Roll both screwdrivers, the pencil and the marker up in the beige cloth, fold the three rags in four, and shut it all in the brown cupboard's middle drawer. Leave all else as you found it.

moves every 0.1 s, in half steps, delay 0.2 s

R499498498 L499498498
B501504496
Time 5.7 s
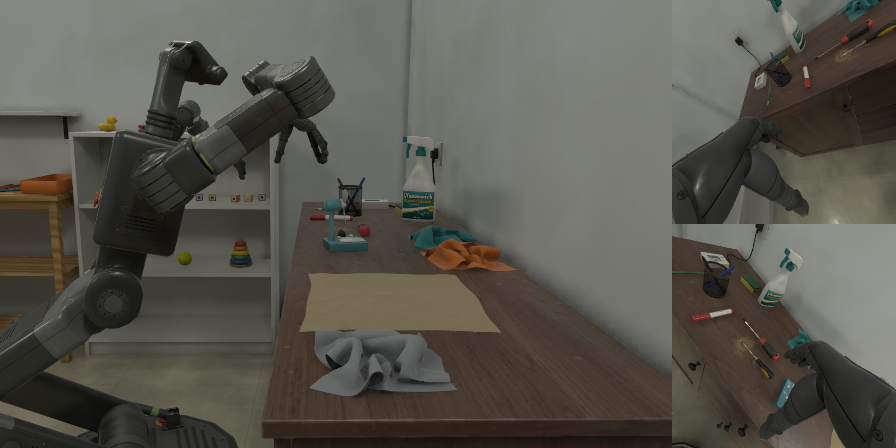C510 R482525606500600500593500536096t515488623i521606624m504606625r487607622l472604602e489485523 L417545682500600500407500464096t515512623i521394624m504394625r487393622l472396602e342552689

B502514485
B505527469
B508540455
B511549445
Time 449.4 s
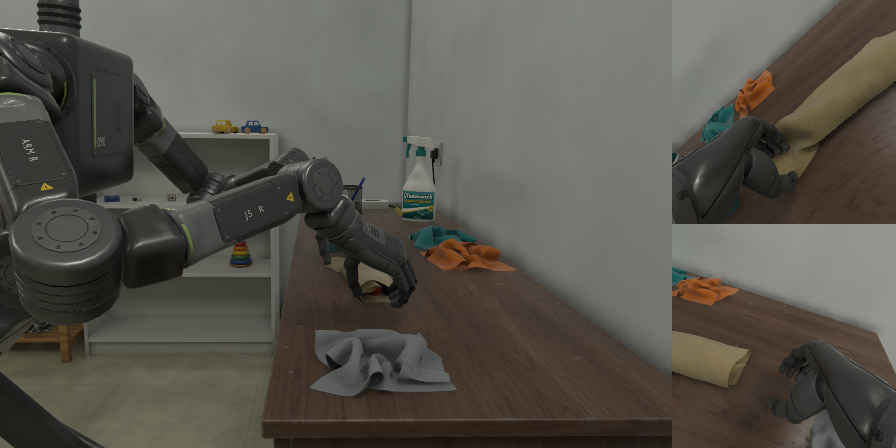C510 R521566454498591542600500503040t515520624i521575626m504575625r487575622l473577609e439536380 L507574537501600500400501497035t515478624i521429625m504427625r488427622l473426609e427548589

L501504502
hold
L499506502499498502500m500500501
hold
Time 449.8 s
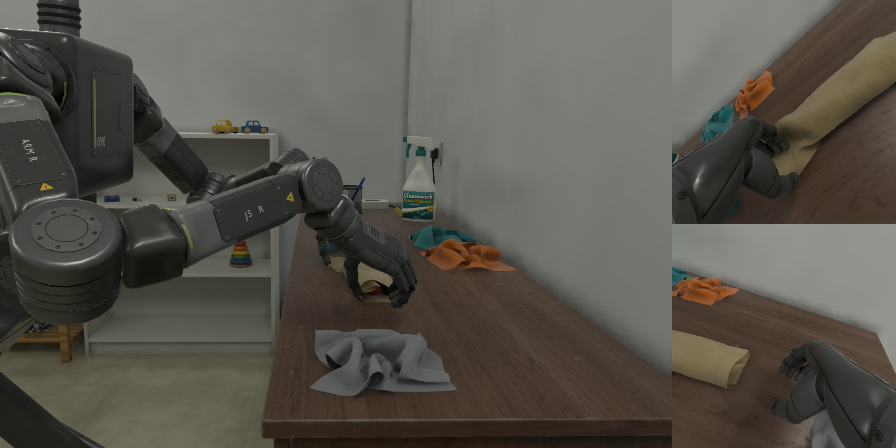C510 R521566454498591542600500503040t515520624i521575626m504575625r487575622l473577609e439536380 L508575537502600500400502497036t515479624i521428626m504426625r488427622l473426609e427548589

hold
L498506501501500502500
Li501497500
L498508501
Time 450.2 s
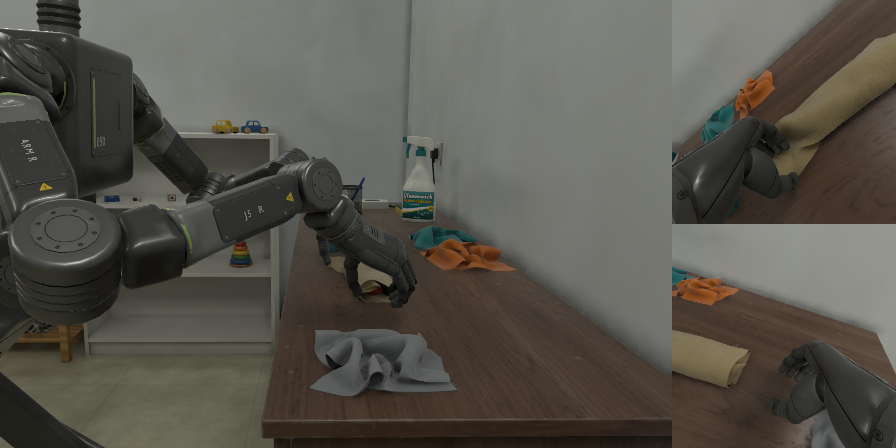C510 R521566454498591542600500503040t515520624i521575626m504575625r487575622l473577609e439536380 L508575537502600500400502496036t515479624i521428625m504427626r488427622l473426609e427548589

hold
hold
hold
Lm499500500
Li500497500
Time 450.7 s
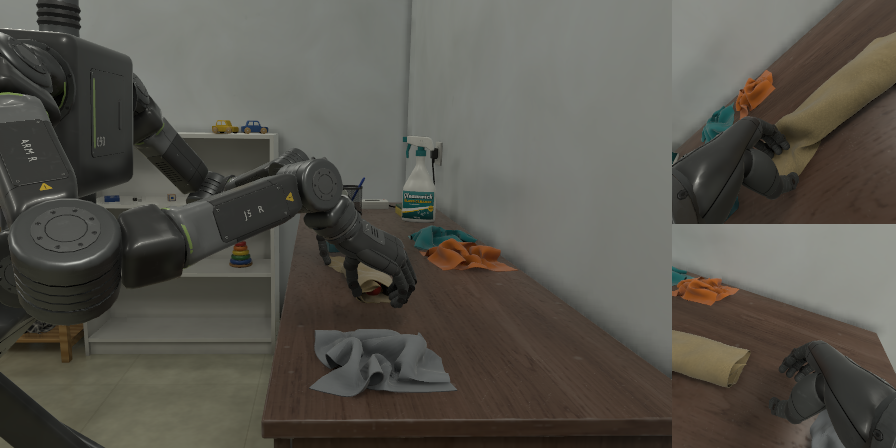C510 R521566454498591542600500503040t515520624i521575626m504575625r487575622l473577609e439536380 L508575537502600500400502496036t515479624i521428625m504427625r488427622l473426609e427548589

hold
Lm500500501
Li500497501
L499506502i500499501r500503500l500503500
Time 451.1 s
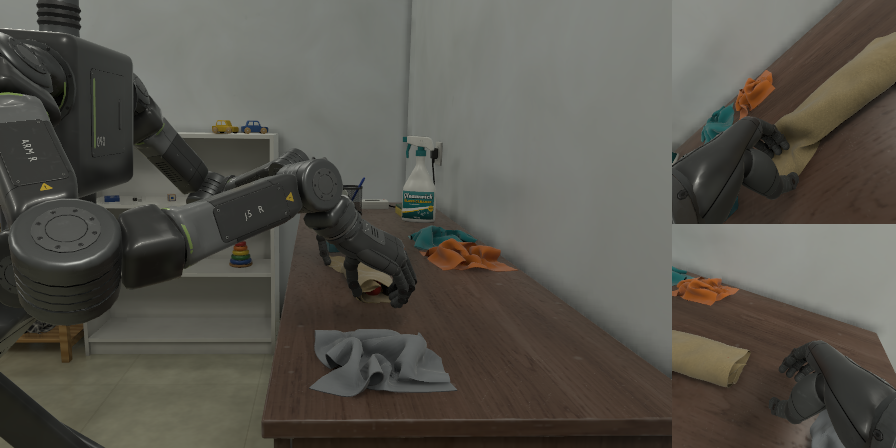C510 R521566454498591542600500503040t515520624i521575626m504575625r487575622l473577609e439536380 L508575537502600500400502496036t515479624i521428625m504428625r488427622l473426609e427548589

L502506501t501486497i500505499m500503499r500505500l500505500
L502508501500500500500t502472492i499513497m501507498
L501506502499500498500t503467488i499516495m501509497r500503500l500503500
L498504501501500496500t502481493i500511498m500507499r500503500l500503500
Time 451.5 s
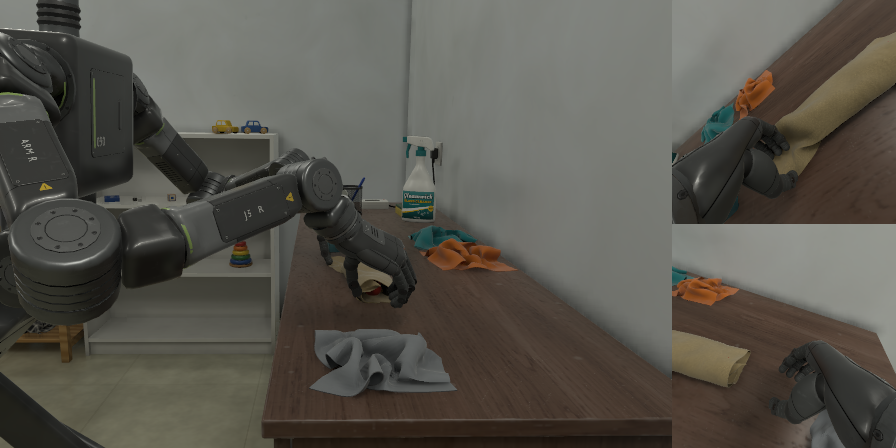C510 R521566454498591542600500503040t515520624i521575626m504575625r487575622l473577609e439536380 L508575537502600500400502497019t516466622i521433624m504431624r488431622l473430609e427548589

L496504501500500494500t498522507i501491503m500495503r500497500l500497500
L498498501500500500500m499492503r500496500
Li500491502m500490503r500495500
Lt499514502i500494501m500492502
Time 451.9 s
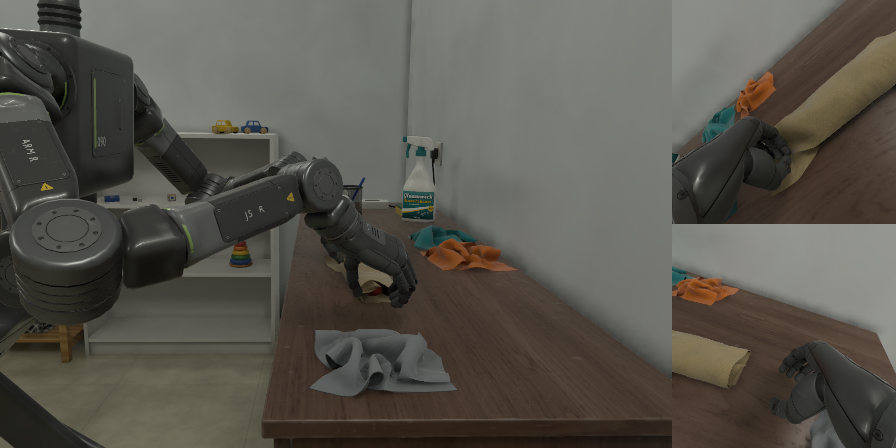C510 R521566454498591542600500503040t515520624i521575626m504575625r487575622l473577609e439536380 L508575537505600500400505497015t516464622i521435624m504434624r488431622l472429609e426549589

Lt500512501i500495501m500494502r500500499
Lt500511501i500495501r500501500
Lt500509501i500495501
Lt500506501i500497501m500496501l500501500
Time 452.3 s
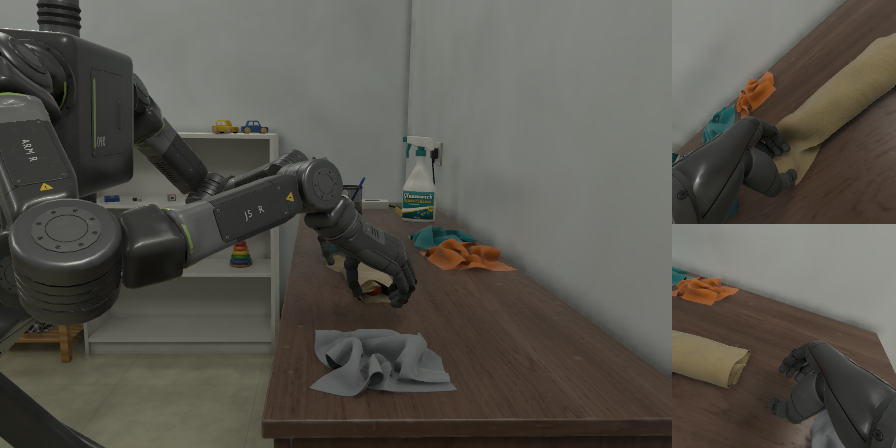C510 R521566454498591542600500503040t515520624i521575626m504575625r487575622l473577609e439536380 L508575537504600500400504497030t515476624i521432625m504430625r488429621l472428609e427548589

Lt500497500i500503500m500504500r500505500l500505500
Lt500496500i500504500m500505500
L500506500t500495500i500505500m500505500r500505500l500505500
L498506501i500505500m500505500r500505500l500505500
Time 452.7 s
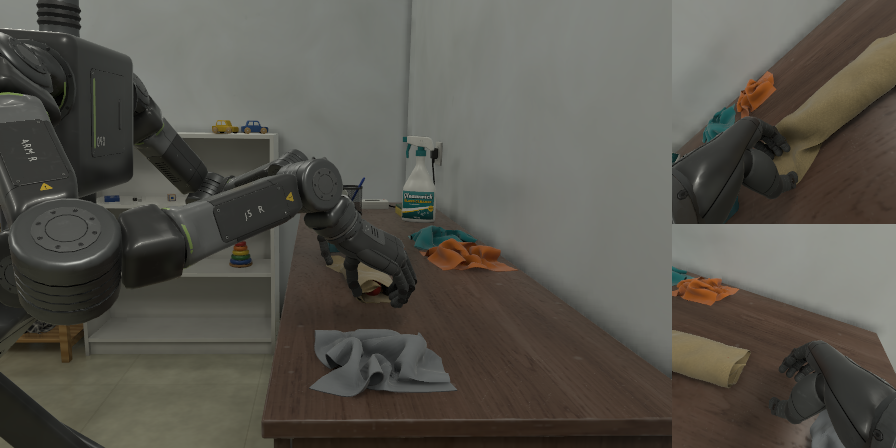C510 R521566454498591542600500503040t515520624i521575626m504575625r487575622l473577609e439536380 L509575537504600500400504497027t515475624i521434625m504433625r488434622l472432609e427548589

Lt501496500i500505500m500505500r500505500l500505500
Lt501496500i500505500m500505500r500505500l500505500
Lt501495500i500505500m500505500r500505500l500504500
Lt500495500i500505500m500505500r500505500l500505500
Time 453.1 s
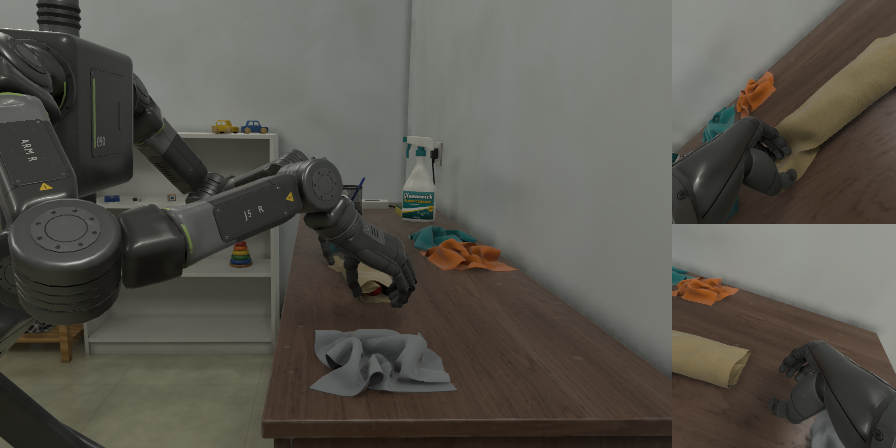C510 R521566454498591542600500503040t515520624i521575626m504575625r487575622l473577609e439536380 L508575537503600500400503497018t515472624i521440625m504439625r488439622l472438609e427548589

Lt500495500i500505500m500505500r500505500l500505500
Lt500495500i500506500m500505500r500505500l500505500
Lt500495500i500506500m500505500r500505500l501505500
Lt500494500i500506499m500505500r500505500l501505500
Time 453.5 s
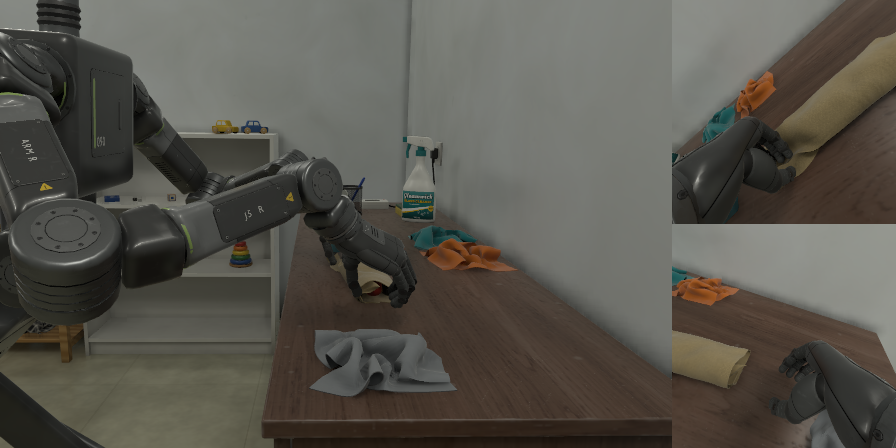C510 R521566454498591542600500503040t515520624i521575626m504575625r487575622l473577609e439536380 L508575537503600500400503497009t515468625i521445626m504444625r488445622l472443609e427548589

L498508501t501493500i500507498m500505500r500506500l500505500
Lt501493500m500505500r500505500l500505500
Lt501496499i500502500m500501500
L500506500t501490497i499505498m500503498
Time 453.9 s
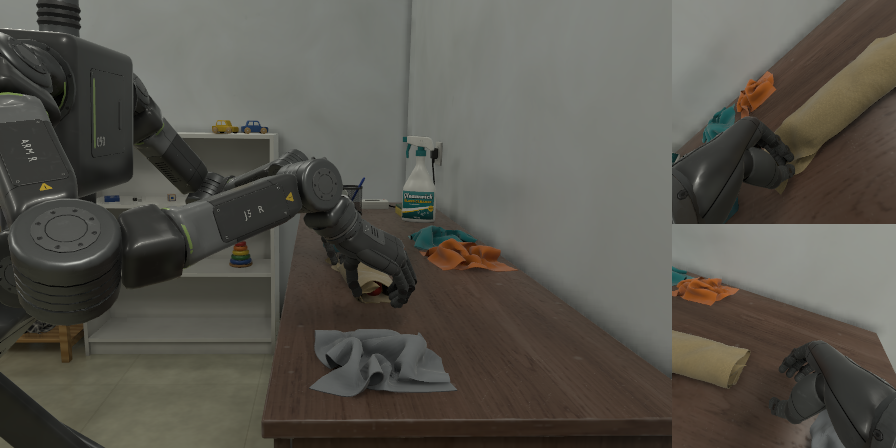C510 R521565454499591542600500503040t515520624i521575626m504575625r487575622l473577609e439536380 L508575537504600500400504497001t514465626i521450626m504449626r487451622l472449609e427548589

Lt502486496i499508498m500504498
Lt502484495i499507497m500505498
L499506502
Li499508497
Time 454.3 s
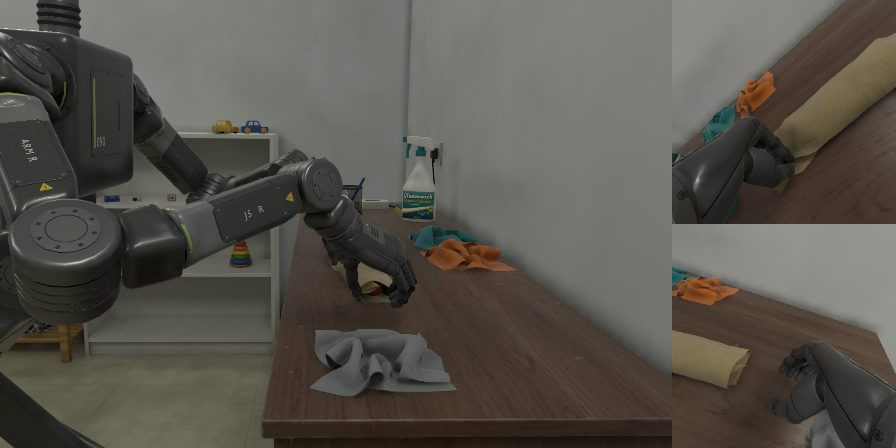C510 R521566454498591542600500503040t515520624i521575626m504575625r487575622l473577609e439536380 L509575537503600500400503497000t514463625i521450626m504451625r488453622l472451609e427548589

hold
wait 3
L498508501
hold
L498506501
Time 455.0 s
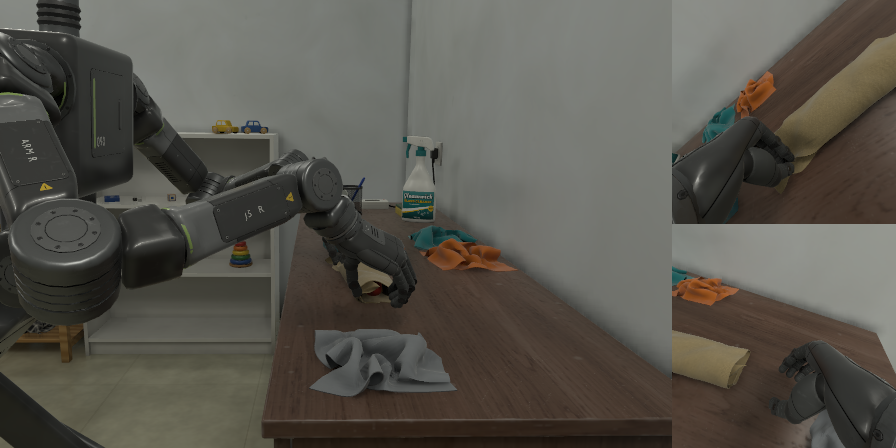C510 R521566454498591542600500503040t515520624i521575626m504575625r487575622l473577609e439536380 L509575537504600500400504497000t514463625i521450626m504451625r488453622l472451609e427548589

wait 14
Lt502483494i499510496
Lt503478491i498512495m501505497
Lt503477491i498513495
hold
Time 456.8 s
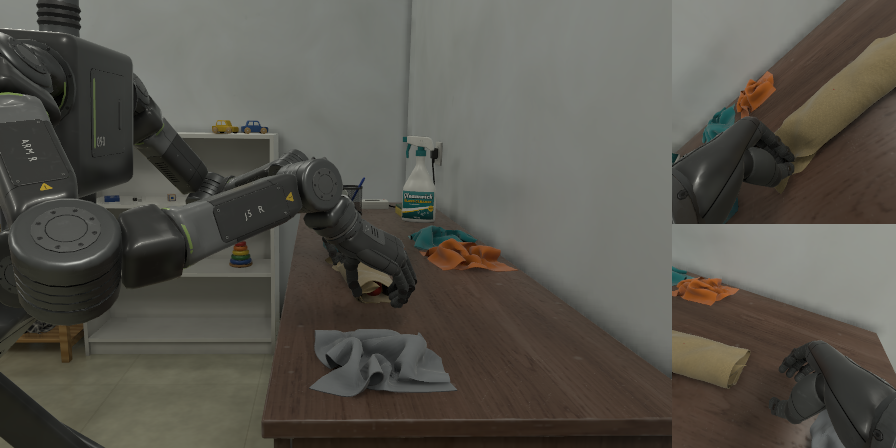C510 R521566454498591542600500503040t515520624i521575626m504575625r487575622l473577609e439536380 L509575537504600500400504497000t514463625i520449626m504451625r488453622l472451609e427548589

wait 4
L499500502
hold
L499496502
L498490501501500502500
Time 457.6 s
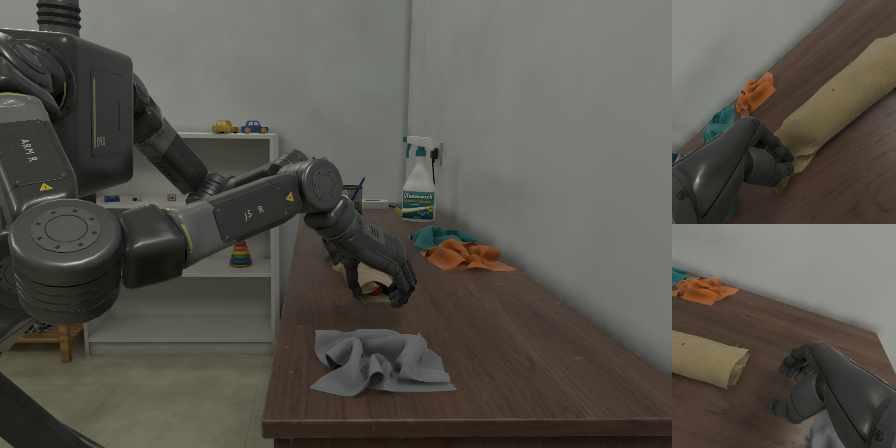C510 R521566454498591542600500503040t515520624i521575626m504575625r487575622l473577609e439536380 L509575537503600500400503497000t514462625i520449626m504451625r488453622l472451609e427548589

L498482499
L499476498501500502500
L501474498499500502500
L501474498
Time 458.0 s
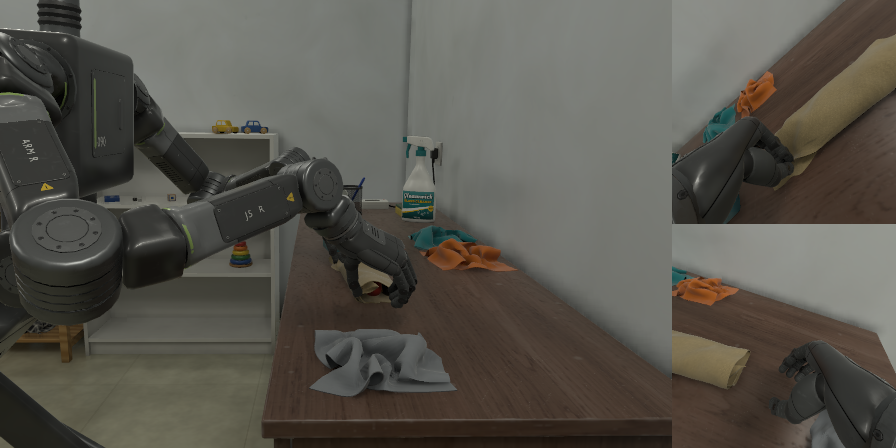C510 R521566454498591542600500503040t515520624i521575626m504575625r487575622l473577609e439536380 L508573537502600500400502497000t513462625i520450626m504451625r488453622l472451609e428548588

L501476496499500502500
L501474498501500502500
L503476497
L505478496
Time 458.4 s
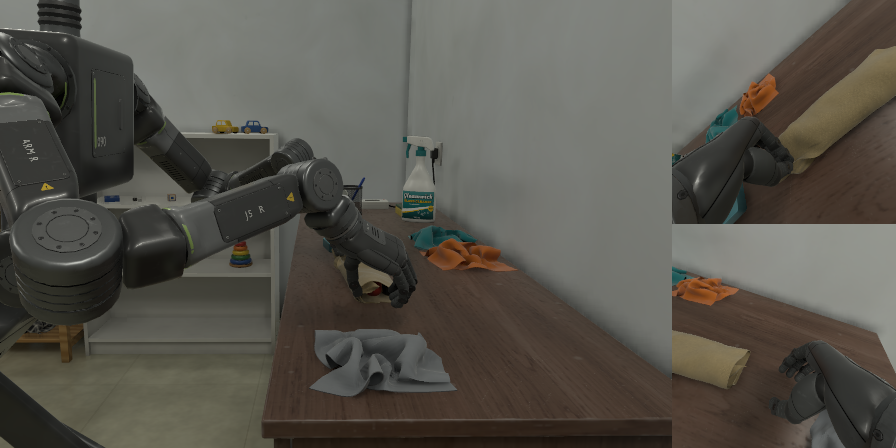C510 R521566454498591542600500503040t515520624i521575626m504575625r487575622l473577609e439536380 L509568536501600499400501496000t514460624i520453625m504450625r488453622l472451609e431546588

L507480496
L509478495
L509478493
L510478493
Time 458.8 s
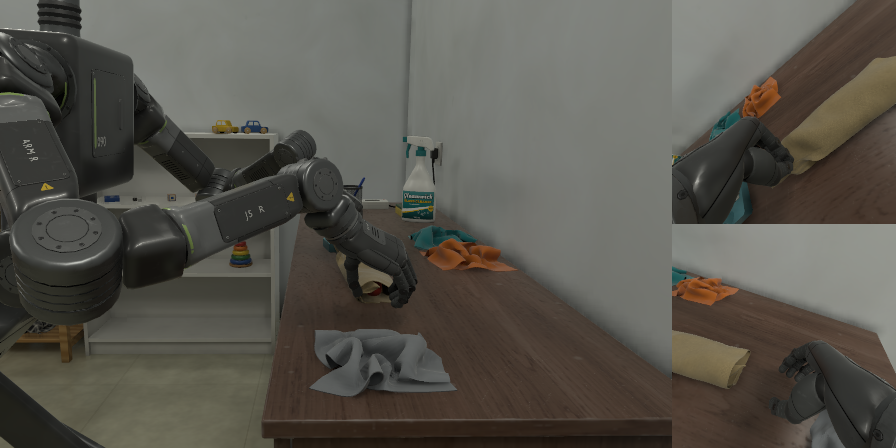C510 R521566454498591542600500503040t515520624i521575626m504575625r487575622l473577609e439536380 L511564535500600500400500496000t514460624i520453625m504450625r488453622l472451609e434545586

L510480493
L509482495
L509482495
L507482496
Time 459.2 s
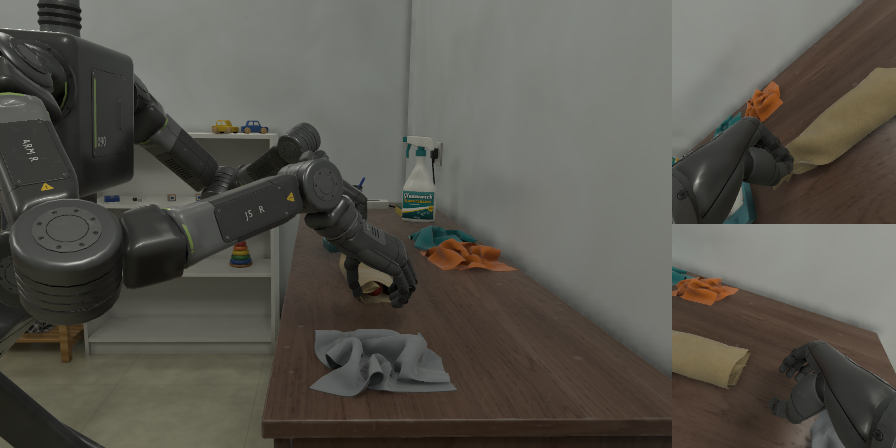C510 R521566454498591542600500503040t515520624i521575626m504575625r487575622l473577609e439536380 L513561534500600500400500496000t514460624i520453625m504450625r488453622l472451609e437544585

L505486496
L503490497
hold
hold
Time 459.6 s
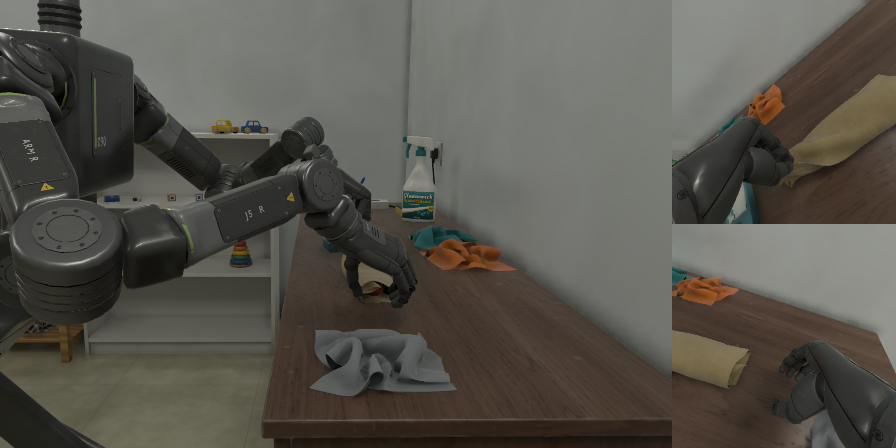C510 R521566454498591542600500503040t515520624i521575626m504575625r487575622l473577609e439536380 L514558533500600500400500496000t514460624i520453625m504450625r488453622l472451609e439543583

hold
L498498501
L498494499
L496490495
L495486489500502500500
L496484487
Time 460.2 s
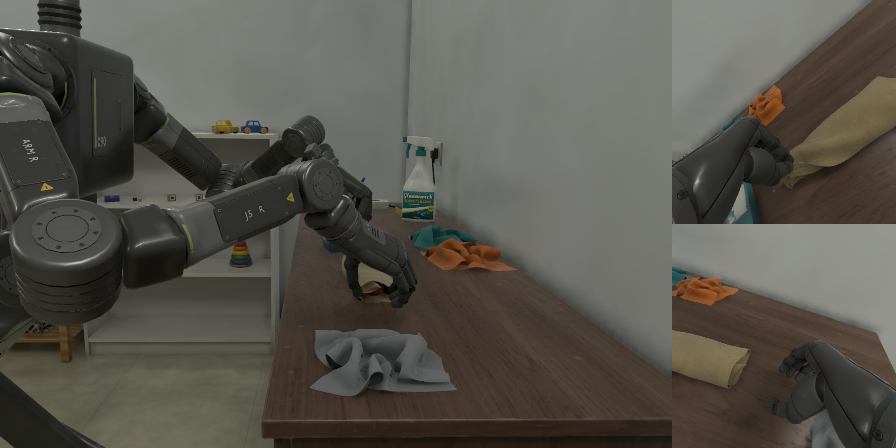C510 R521566454498591542600500503040t515520624i521575626m504575625r487575622l473577609e439536380 L514557533500600500400500496000t514460624i520453625m504450625r488453622l472451609e440543583

L496482485
L498480484
L498480484
L500480485
